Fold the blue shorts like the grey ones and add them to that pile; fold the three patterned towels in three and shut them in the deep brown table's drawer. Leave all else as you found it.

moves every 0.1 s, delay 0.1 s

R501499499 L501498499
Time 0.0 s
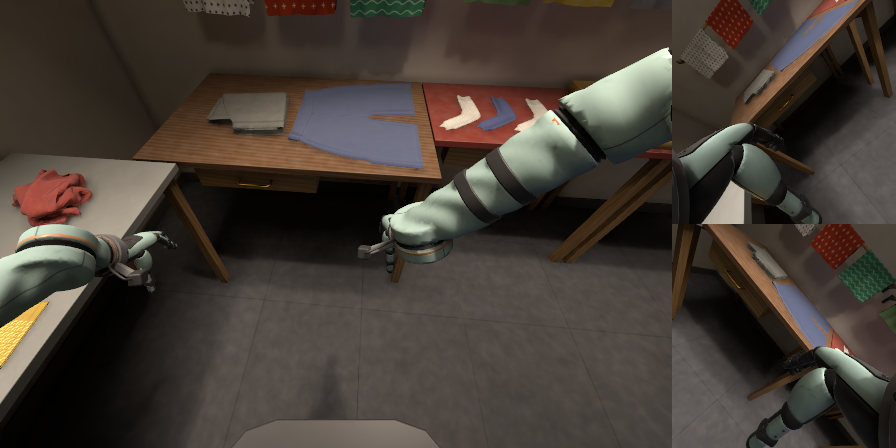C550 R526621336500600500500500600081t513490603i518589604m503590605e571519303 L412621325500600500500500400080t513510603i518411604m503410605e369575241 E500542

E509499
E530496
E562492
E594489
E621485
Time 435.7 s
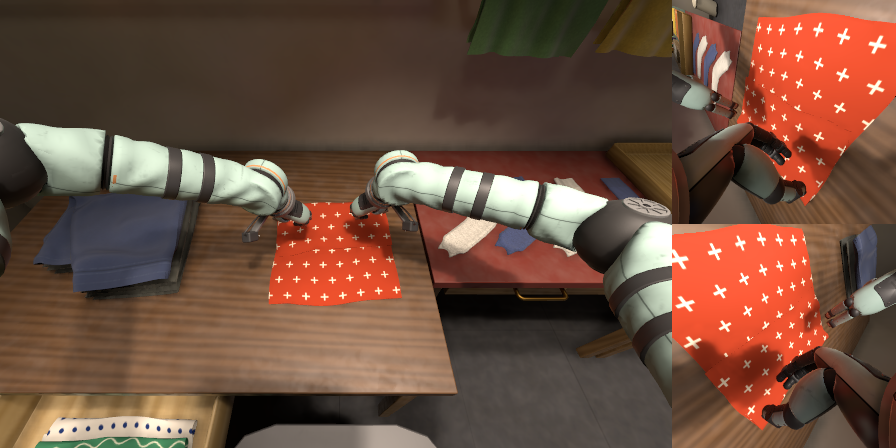C551 R521625362540578547409539513033t512517604i518562606m503562606e584566299 L471625357457578545410461482033t512483605i518438606m503438606e416541302 E500541

R499498508500515508500 L500498508500485492500
R499498508500514508500 L500499509500486492500
R499499508500514508500 L500499509501486492500
R500500508500515508500 L500499509501485492500
R500499508500515508500i500501500 L500500508500485492500
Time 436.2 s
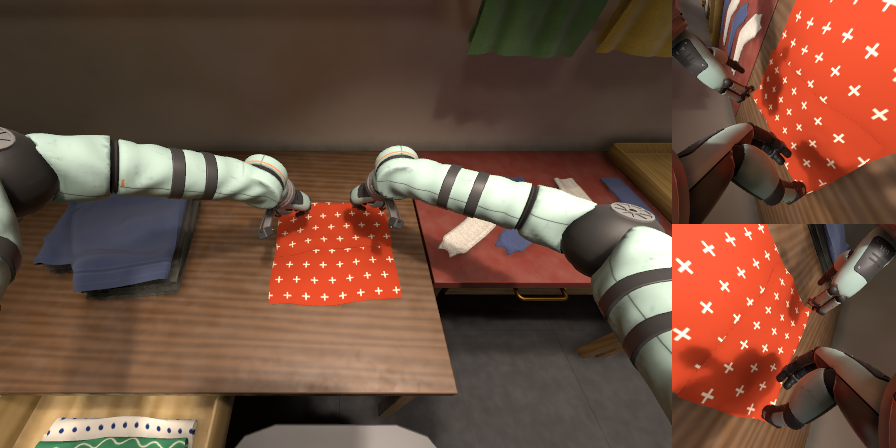C551 R520625367539585535411525539033t512517604i518562606m503562606e581568300 L471625362458585533414474456033t512484604i518438606m503438606e416545302 E500541

R500499508500514508500 L499500509500486492500
R500500508500514507500 L499499509501486492500
R500500508500514508500 L499500508501485492500
R501500508500515508500t500499500m500501500 L499501509500485492500t501501500
R501501508500515508500 L499501509500486492500
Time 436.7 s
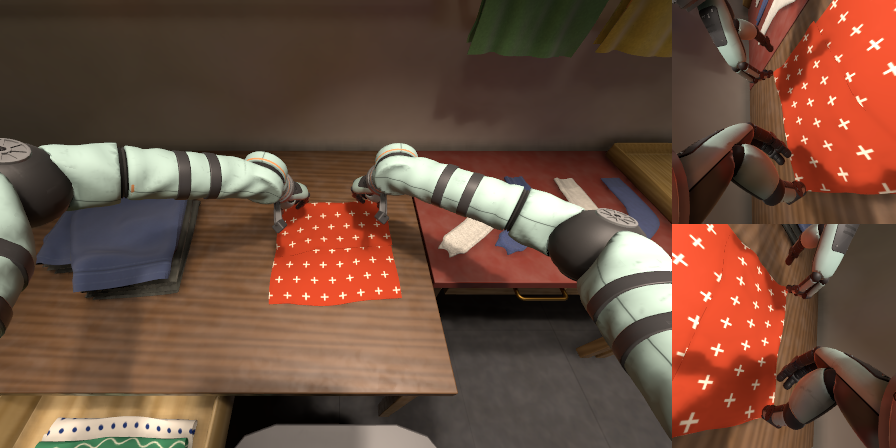C551 R520626372534591523423513563033t512517604i518563606m503562606e579571300 L471626367464591521427487433033t512484604i518438606m503438606e417549303 E500541

R501501508500514508500 L499501508501486492500
R501501508500514508500 L499500508501485492500e505506501
R501501508501515507500 L498501509501485492500i500499500m500499500e506506501
R502501508500515507500 L498501509500485492500
R502501508500514508500 L498502508500486492500
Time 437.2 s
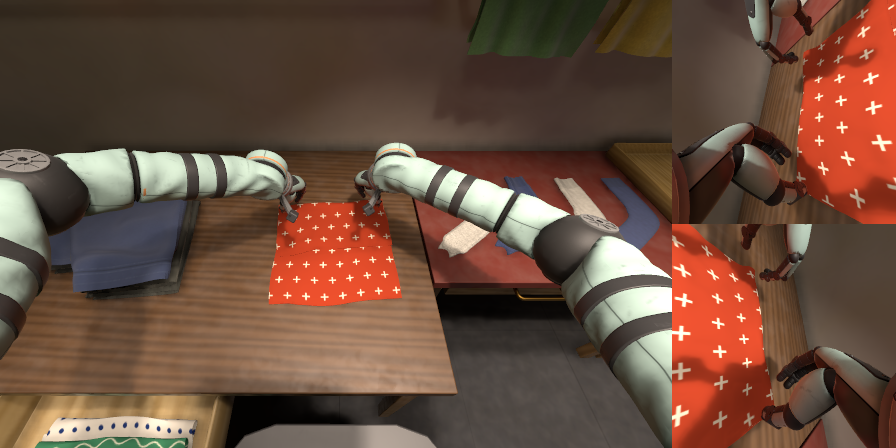C551 R520628377526596514443503582035t512516604i518563606m503563606e575574300 L470628373474596513448497415034t513484604i518437606m503437606e418552303 E500541

R501502507500514508500 L498502508501486492500
R502501508500515508500 L497502508501485492500
R503501508500515508500 L496502508500485492500
R502502507501515508500 L497501508500486492500
R503502507500515508500 L498502508501486492500
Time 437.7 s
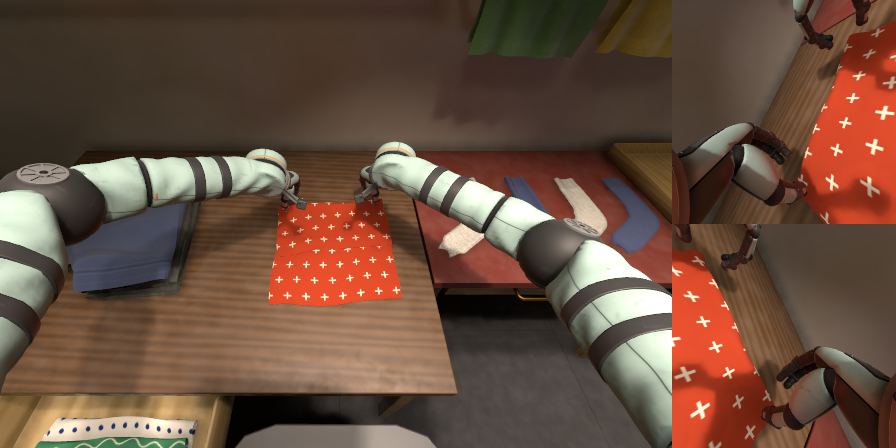C551 R521630382513599507468497595035t512516604i518563606m503563606e571576300 L469630378486599506474502403035t513484604i518437606m503437606e420557303 E500541

R503503507500514507500 L497503507501485493500
R502502506500513506500 L497502506500487493500
R502501505500511506500t500499500 L498501506500489494500
R502500503501508505500 L498501504501491496500
R501500501501506503500 L499500501501494497500
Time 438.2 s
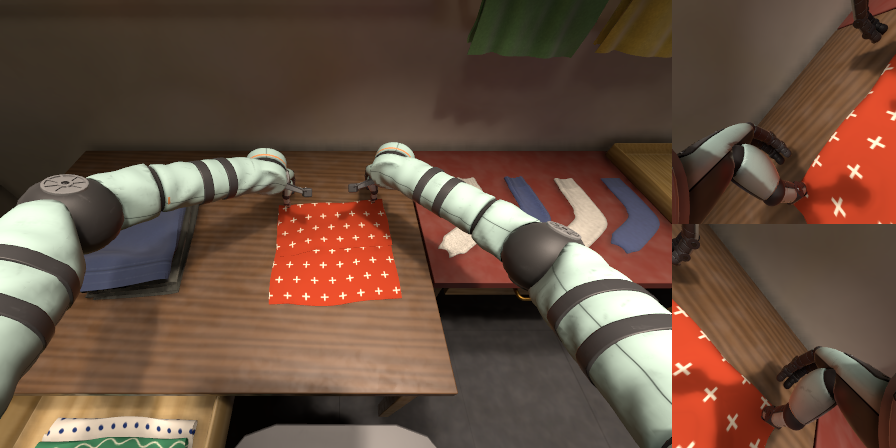C551 R522632386502600505493495600035t512516604i518563606m503563606e566577300 L468632382498600504499504400035t513484604i518437606m503437606e423561303 E500541

R501499500 L500499500
hold
R500498498500500500500 L500498498500500500500
L500498498
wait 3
R501498498
hold
hold
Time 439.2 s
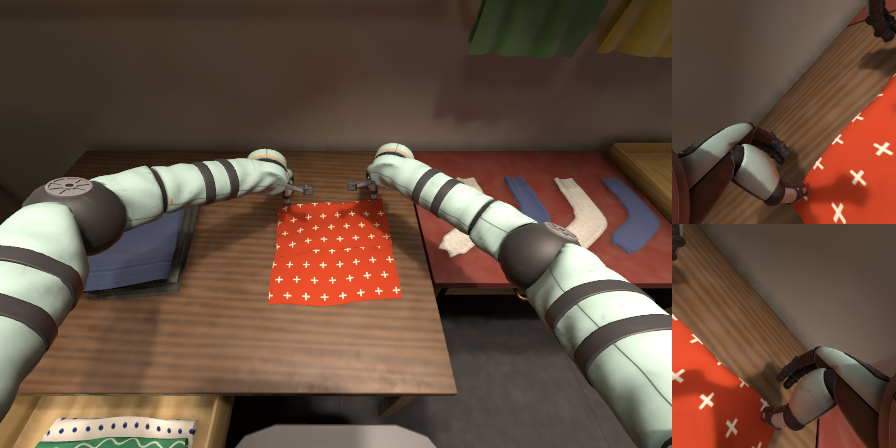C551 R522632386500600505497495600035t512515604i518563606m503563606e566578300 L468632382500600505503505400035t513484604i518437606m503437606e424562303 E500541

hold
R500501498 L500501498
R500504498499500500500 L500504498499500500500
R500508498498500500500 L500508497498500500500
R500510498498500500500 L500510497498500500500
R500510498498500500500 L500510497498500500500
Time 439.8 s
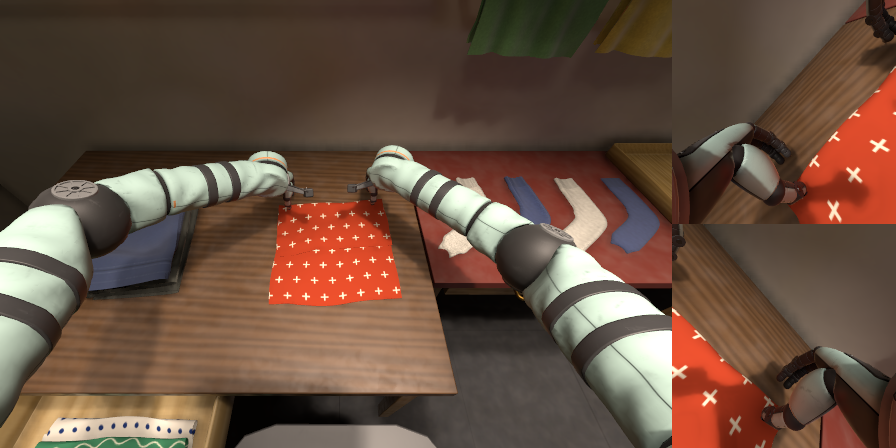C551 R522635386500600503497497600035t512515604i518563606m503563606e564578300 L468635382500600503503503400035t513484604i518437606m503437606e425563303 E500541

R500508498498500500500 L500509497498500500500
R501506498 L500506497
R501503498499500500500 L500504498499500500500
R500501498
L500502498t500502500
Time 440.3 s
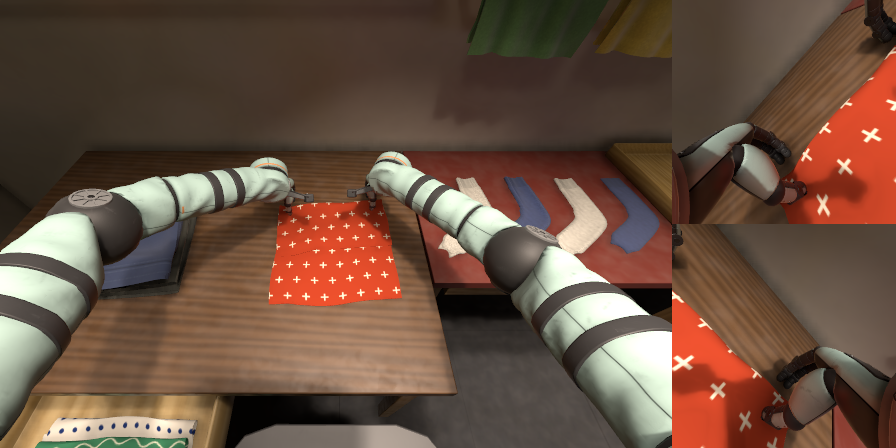C551 R522640386500600500497500600035t512515604i518563606m503563606e560579300 L468640382500600500503500400034t513484604i518437606m503437606e427566303 E500541

Le504500501
Rt501499500
Rm501501499 Lt499503501
Rt501501501i500499500m500499500 Lt500500501i500502500m500502500
R501500498t501504500i500495499m500497499 L500502497t500495500i500505499m500503499
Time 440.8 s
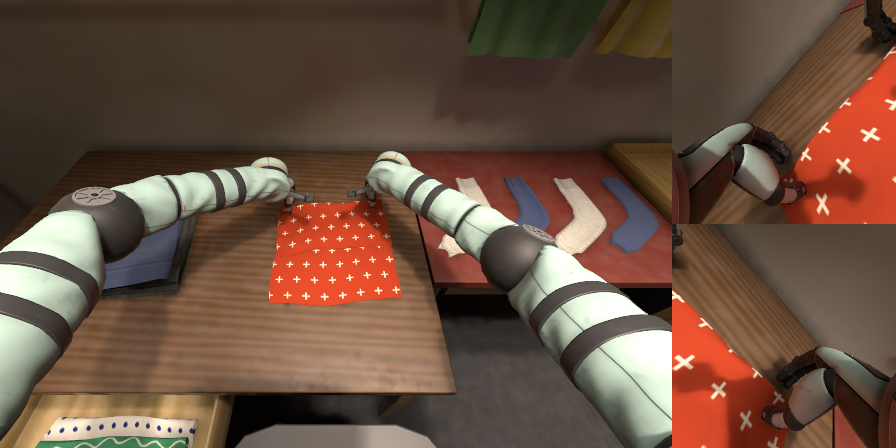C551 R522640387500600500497500600035t512516604i518563606m503563605e559579300 L468640382500600500503500400034t513483604i518437606m503436606e428566304 E500541

R501500497t501511498i500491498m500495499 L500502496t501486497i499511498m500506498
R500501496t502523494i499484496m500491498 Lt502476492i499517495m500509497
R500500496t500501500i500499500m500499500 L500502497t500501501i500500501m500501501
R501499497t500498501i500502501m500500501 L500501496t500504501i500497501m500499501
R501498496t501507498i500495499m500496499 L500499495t500497500i500503500m500502501
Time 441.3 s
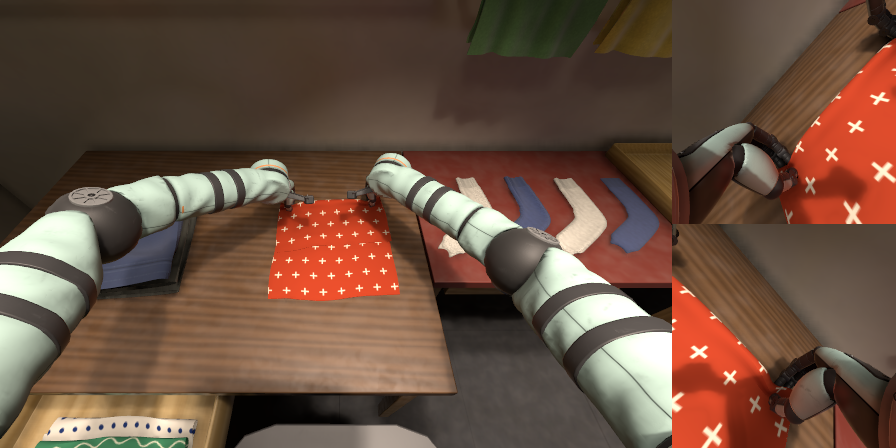C551 R522640385500600500497500600013t513529602i517553604m503557604e561580299 L468640381500600499503499400010t513469602i517449604m503444604e427566303 E500541

R500499495t502522491i499483494m500490497 Lt502480492i500515495m500508498
R500499496t503526488i499481492m500489496 L500501496t503476489i499518493m500510497
R501498497t503523488i499484493m501490497 L500500496t503476487i499517492m500511496
R501498496i500483493e501497501 L499499495i499517492m500508497
R500498495t504522488i501482492m501493498e501497501 L499499495t504478488i499518492
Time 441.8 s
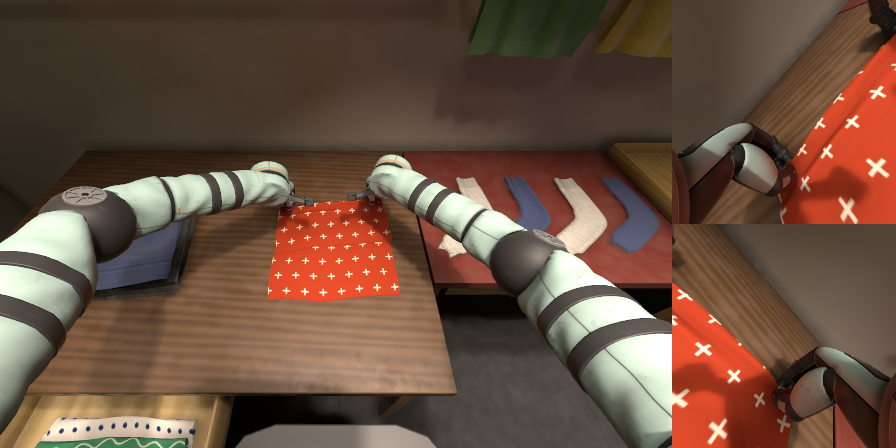C551 R522640384500600500497500600000t513536600i515548603m504549602e563580299 L468640379500600500503500400000t514463600i519452603m503453601e425565303 E500541

R501499495t504523488i502481492m500492498 L500499496t503478488i497518492m501504499
R501499496t504524487i501480491m500492497 L500499496i498520491m501505499
R500499496i499479490m500491496 L500500496t504477487
R500499496t503525486i499478490m500490496 L500500496t504476486i498521490m500507498
R501499496i499478489 L499500496i499522490
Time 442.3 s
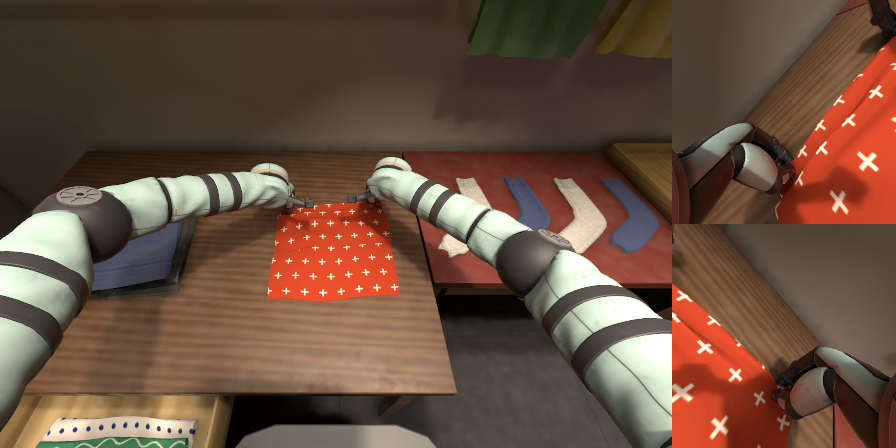C551 R522640382500600500497500600000t514536601i518548604m504548604e565580299 L468640378500600500503500400000t513462601i517452604m504454602e424565303 E500541

Rt503526485i498478489 Lt505475485i499522489m500507497
Rt503527484i498477488m501489495 Li499523489
Lt505474484m501508496
L500501498
Rt503528484 Li498523488m501508497
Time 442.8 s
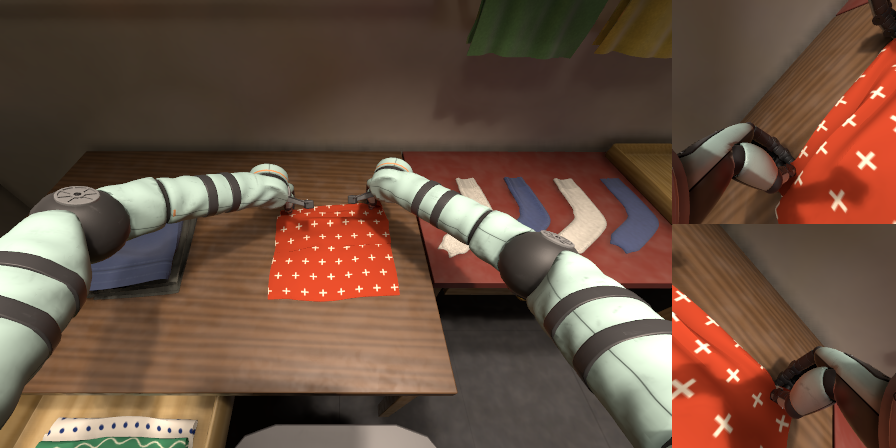C551 R523640382500600500497500600000t515536602i518547605m505547604e566581299 L468640378500600500503500400000t513462602i518453605m504455603e424565303 E500541

Lt504473484
R500496498501500500500 L500497497501500500500
R500490496502500500500t503528483m499489494 L500491496502500500500t504472483
R500482492504500500500i498476487 L500482495504500500500m499508496
R501474489506500500500 L500475492506500500500
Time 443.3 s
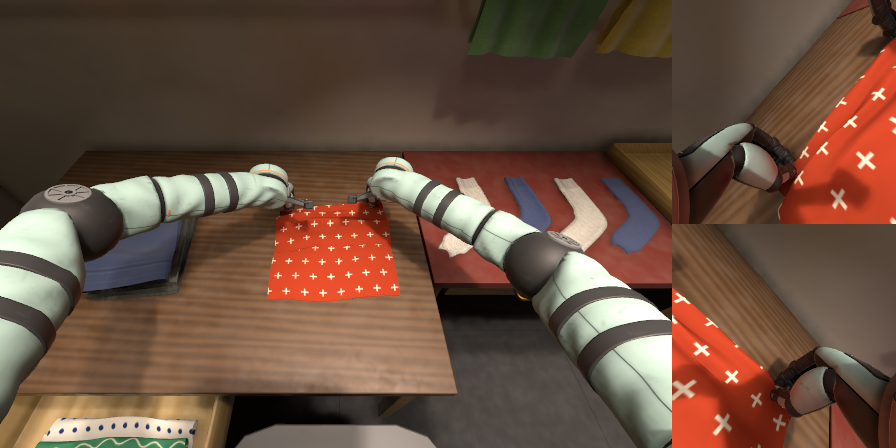C551 R522637381500600502497498600000t514536602i518548605m504547604e568580298 L468638376500600502503502400000t513463602i518454605m505455604e422564302 E500541

R501471487506500500500 L500472489506500500500i498524488m500509496
R500473485505501500500 L501473488505500500500i498524487e488485499
R500475483505500500500 L501475486505500501500t505472483
R501476482505500501500 L500476484505500501500t505471482
R501476481505500500500 L500475483505501500500
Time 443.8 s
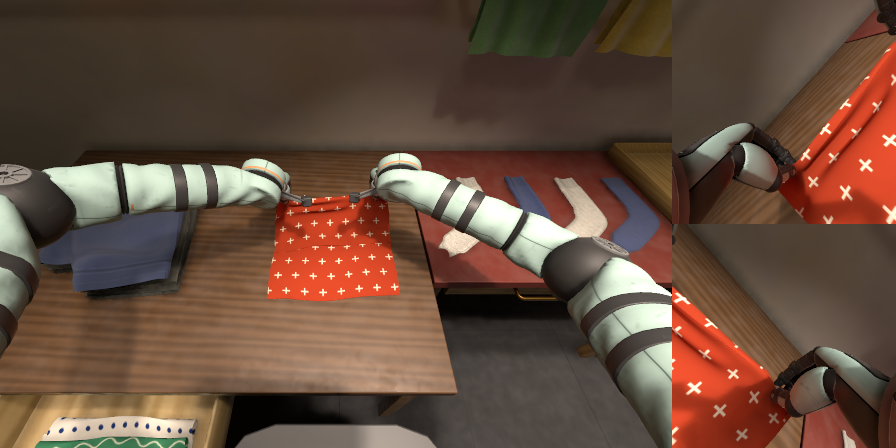C551 R523624375500599513497487599000t514536602i518548605m503547604e580580296 L468625372500599512503512401000t513463602i518454605m504456604e413556301 E500541

R500476480505500500500e513496496 L500476481505501500500i498525486m500509495
R500476479505501500500e513495496 L500477480504500500500
R500477478504501500500 L500477480504500500500
R500477479504500500500 L501477480505500500500
R501476480505500500500 L501477480505500500500t505471482
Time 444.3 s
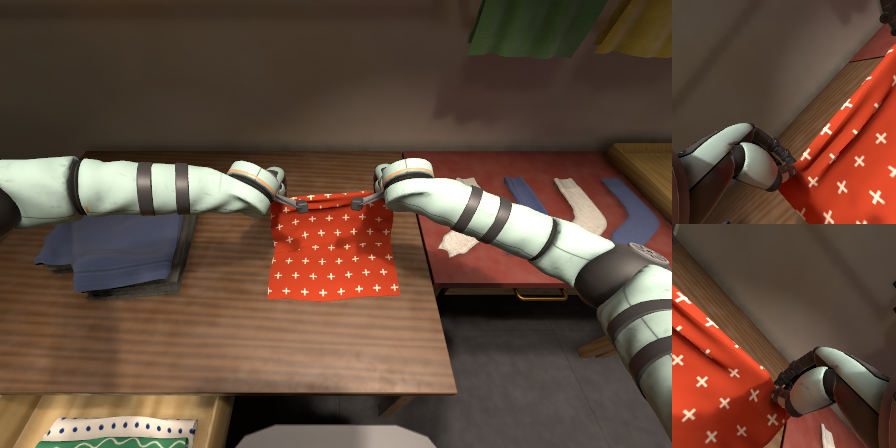C551 R523611363499597523498477597000t514536602i518548605m503547604e588579293 L468611361500597523502523403000t513462602i518454605m502457603e405550298 E500541

R501476480505500500500 L501477481505500500500
R500476481505501500500 L500476482505500501500e493488496
R500476483505501500500 L500475484505501501500e496486497
R500475485504500500500 L501475486504501500500t505471482
R500474486504500500500 L500475487504500500500
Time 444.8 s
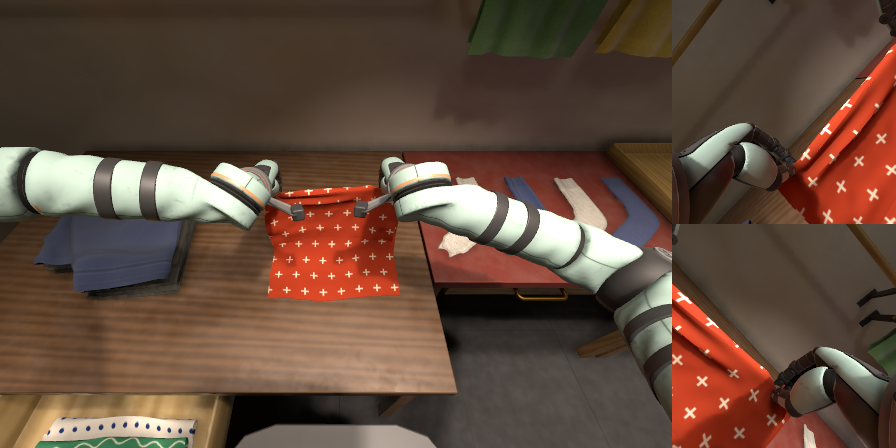C551 R523598354499594533499467594000t514536602i518548605m503547604e593578291 L469598352500594533501533406000t513462602i518454606m502457603e400543295 E500541

R500473487504501500500e502491503 L500473488504500500500
R500473488503501500500 L501473489503500500500
R500472488503500499500 L501473489503500501500
R501472488504500499500 L500472490503500500500
R501472489504501500500i498475487 L500471491504500500500
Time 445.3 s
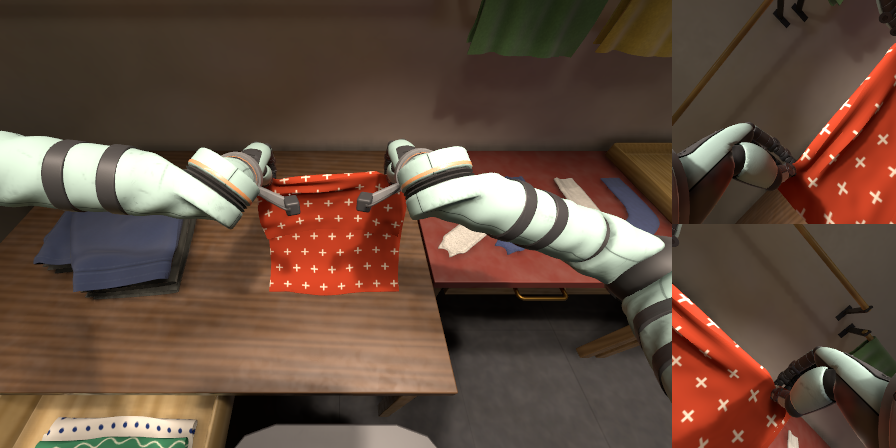C551 R523583347500592540499460592000t514537602i518548605m503547604e594574292 L469583346500592539501539408000t513462602i518453606m502457603e398537292 E500541

R500472489503501500500 L501472491504500500500
R500471490503500500500 L501471491503501500500e500483495
R500471491504500500500t503528483m501489494 L500471491503501500500
R500470491504501500500e497485506 L500471492504500500500
R500472491503501500500 L501472493504500500500
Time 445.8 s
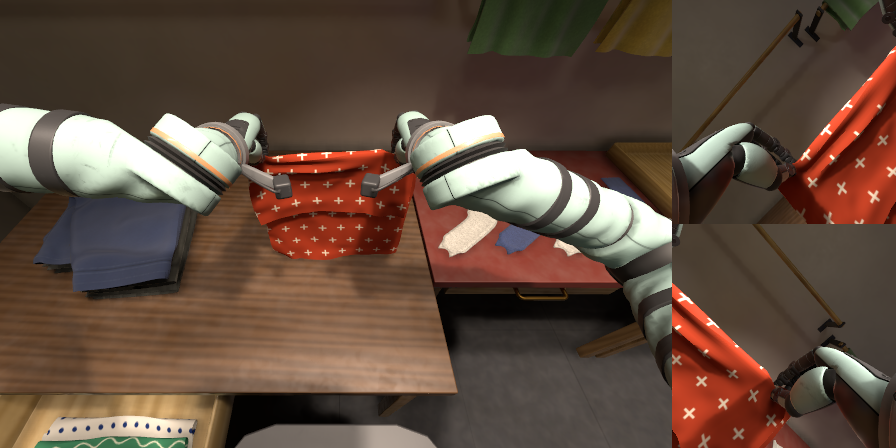C551 R524568342499589546500454589000t514537602i518548606m502547604e593569295 L469568342500589546500546411000t513462602i518453606m502457603e396528289 E500541

R500476493503500500500 L500475494503500501500
R500480495 L500481496502500501500
R500485496501500500500 L501486497
R500491497501501499500 L501491498501500500500
L500496498
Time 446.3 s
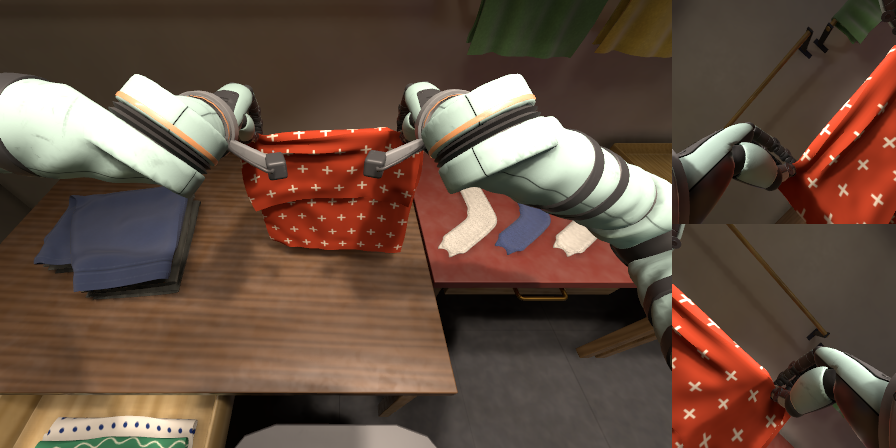C551 R524557340500587550500450587000t514537602i518548606m502547604e592562297 L469558340500587549499549413000t513462602i518453606m502457603e395523287 E500541

hold
hold
hold
hold
B497500500
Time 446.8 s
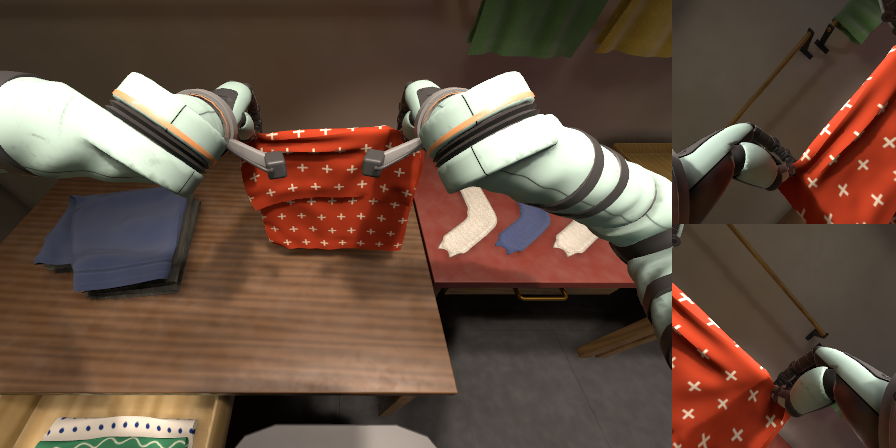C551 R524557340501587550500450587000t514537602i518548606m502547604e591562297 L469557340500587550500550413000t513462602i518453606m502457603e395522287 E500541

B489500500
B479500500
B469500500
B459500500
B451500499
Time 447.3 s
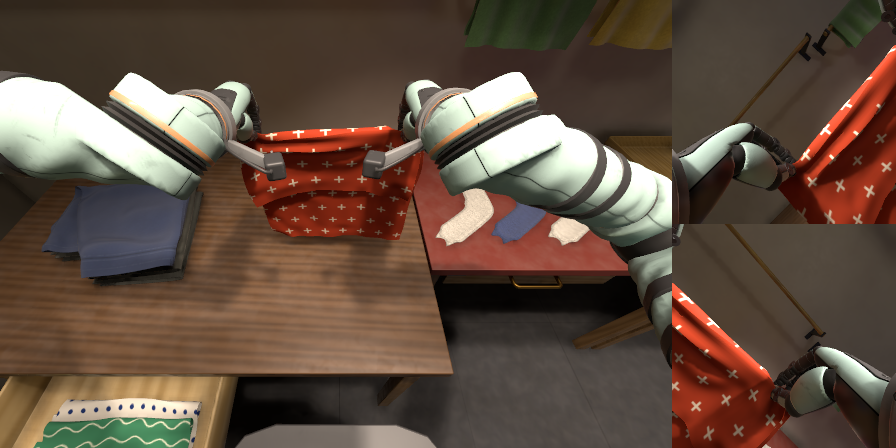C551 R524557339501587550500450587000t514537602i518548606m502547604e591561298 L469557339500587549499549413000t513462602i518453606m502457603e395522287 E500541

B444499499
B439499500
B436500500
B434500499
B434500499
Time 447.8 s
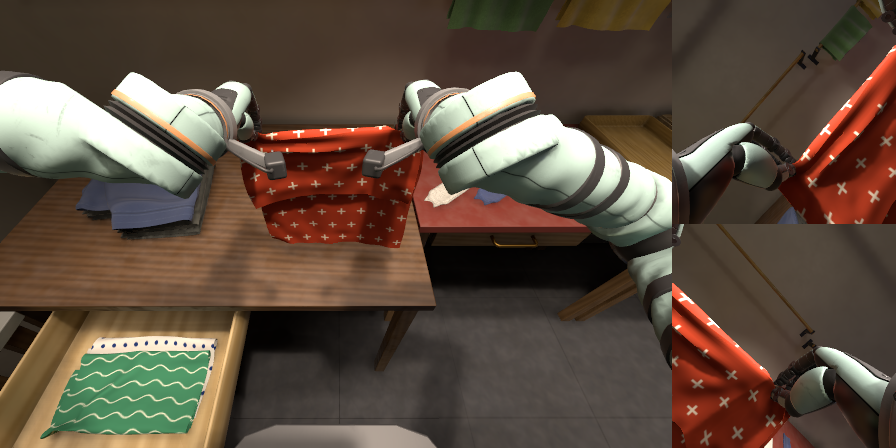C551 R524557340501587550500450587000t514537602i518548606m502547604e591562301 L469557340500587550500550413000t513462602i518453606m502457603e395522290 E500541

B436500500
B440499500
B446499499
B453500499
B461500500
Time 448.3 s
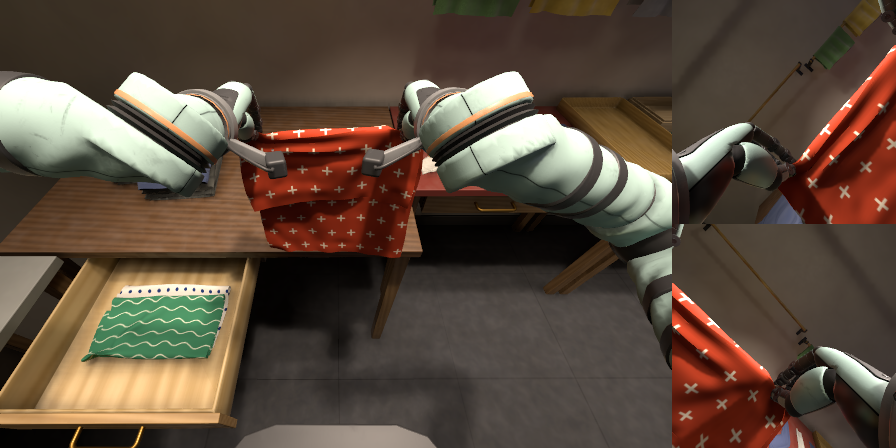C550 R524557341501587550501450587000t514537602i518548606m502547604e591562301 L469557341500587550499550413000t513462602i518453606m502457603e395523291 E500541

B470500500
B481500500
B491500500
B497503500
B497511501
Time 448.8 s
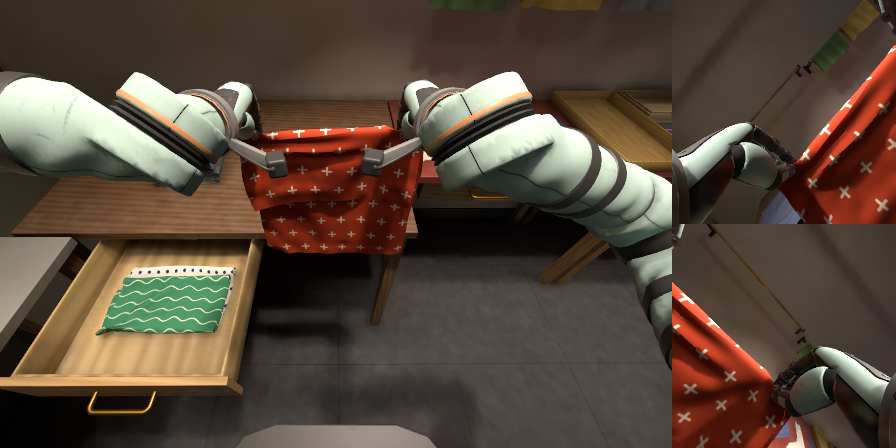C550 R524557341501587550500450587000t514537602i518548606m502547604e591562299 L469557341500587550500550413000t513462602i518453606m502457603e395523288 E500541

B495521502
B492530503
B489537504
B486545504
B485551505
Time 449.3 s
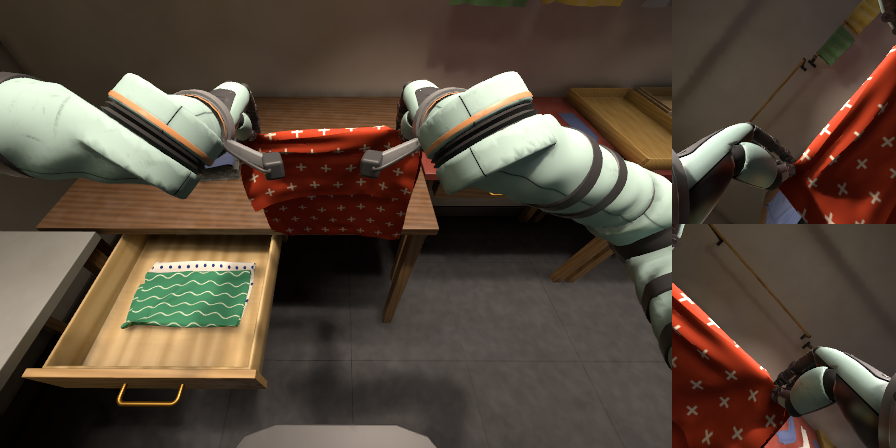C551 R523557340501587550500450587000t514537602i518548606m502547604e593562298 L469557340500587550500550413000t513462602i518453606m502457603e397522287 E500541

B484556505
B482560506
B481563506
B480565506
B480564506
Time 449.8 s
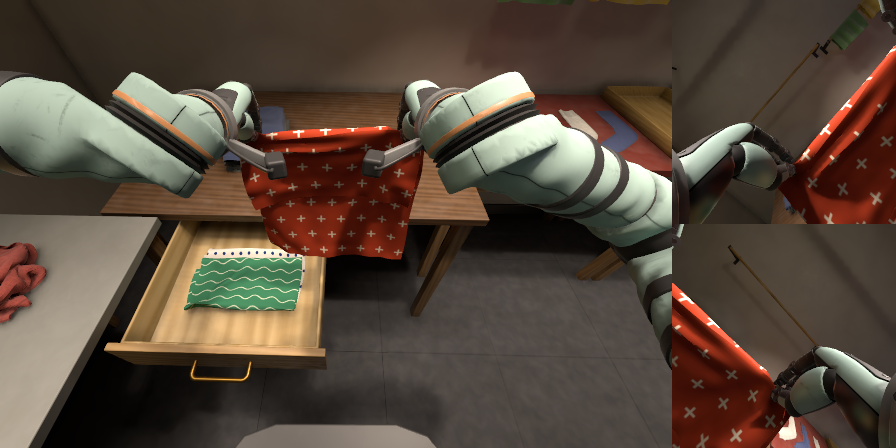C551 R524557340501587550500450587000t514537602i518548606m502547604e595562298 L469557340500587550500550413000t513462602i518453606m502457603e399522288 E500541

B481562506
B482560506
B483556505
B485550505
B487543504
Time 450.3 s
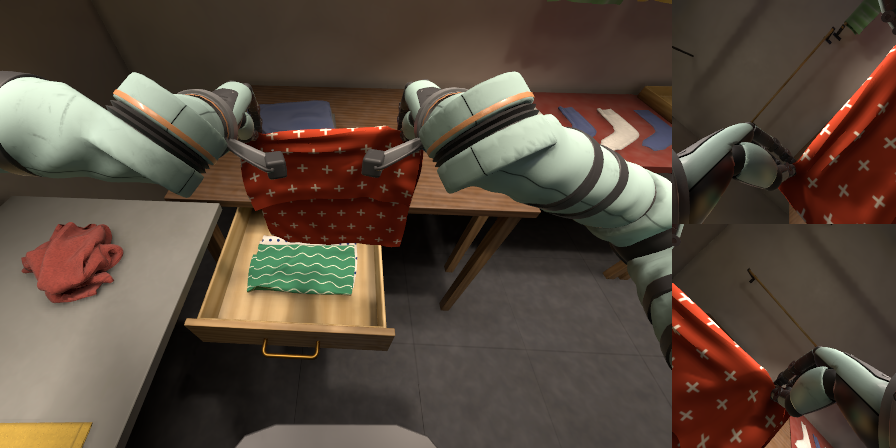C551 R524557340501587550500450587000t514537602i518548606m502547604e595562298 L469558340500587550500550413000t513462602i518453606m502457603e399522288 E500541

B490536503
B492527503
B494518502
B497509501
hold
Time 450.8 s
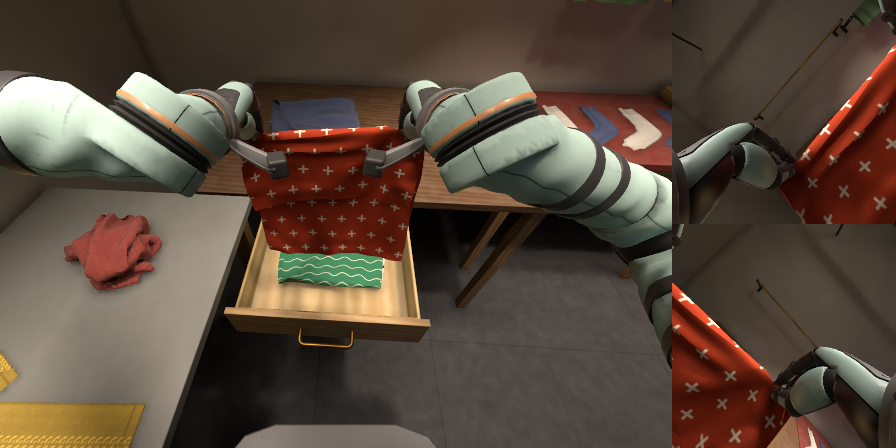C551 R524557340501587550500450587000t514537602i518548606m502547604e593562298 L470558340500587550500550413000t513462602i518453606m502457603e398522287 E500541

hold
hold
R499498498
L498498498
hold
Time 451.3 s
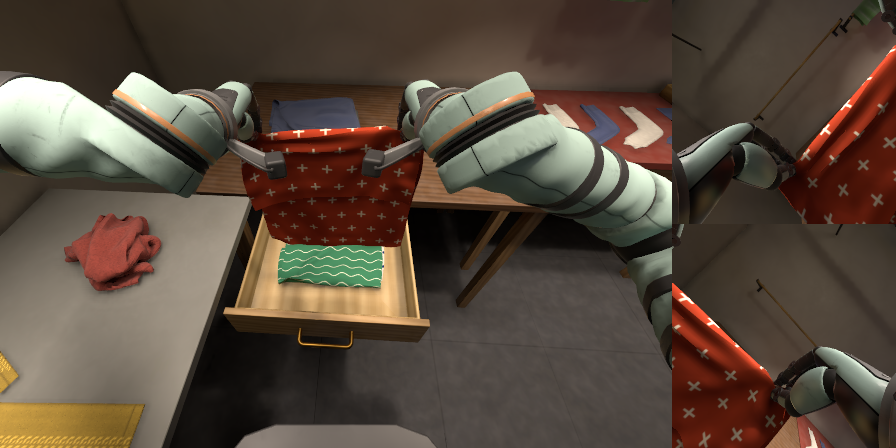C551 R524557340501587550500450587000t514537602i518548606m502547604e591562297 L469557340500587550499550413000t513462602i518453606m502457603e395522286 E500541

hold
hold
hold
E500509
E500523
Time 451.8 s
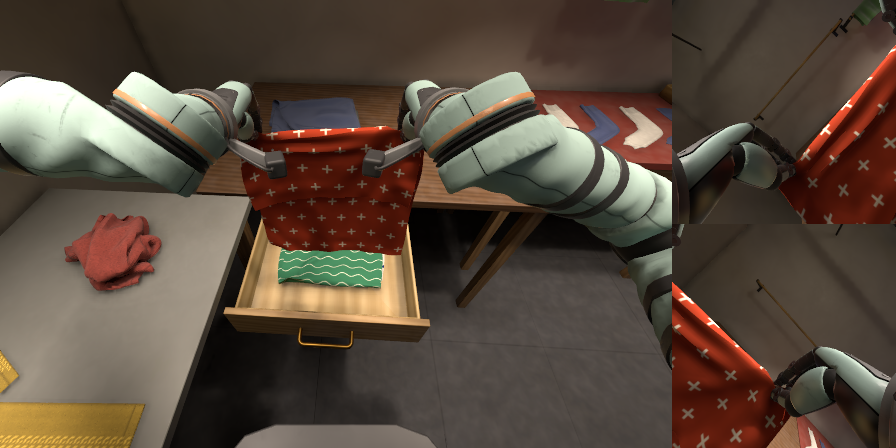C551 R524557340501587550500450587000t514537602i518548606m502547604e591562297 L469557340500587550500550413000t513462602i518453606m502457603e395522287 E500541

E500532
E500527
hold
hold
hold
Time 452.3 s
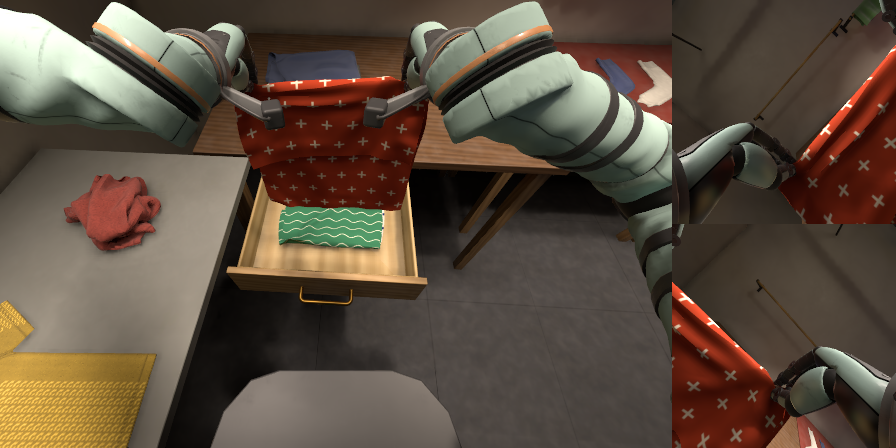C558 R524555342501587550500450587000t514537602i518548606m502547604e591560299 L469555342500587550500550413000t513462602i518453606m502457603e395520288 E500549

hold
hold
hold
hold
hold
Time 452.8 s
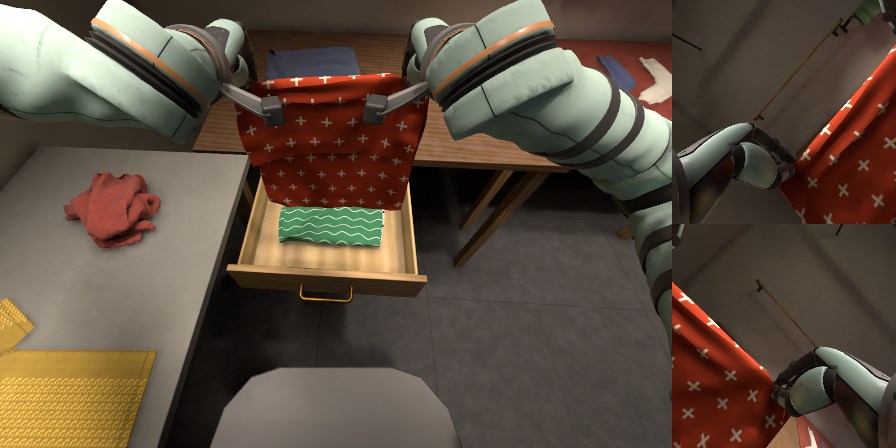C558 R524555342501587550500450587000t514537602i518548606m502547604e591560299 L469555342500587550500550413000t513462602i518453606m502457603e395520288 E500549

hold
hold
hold
hold
hold
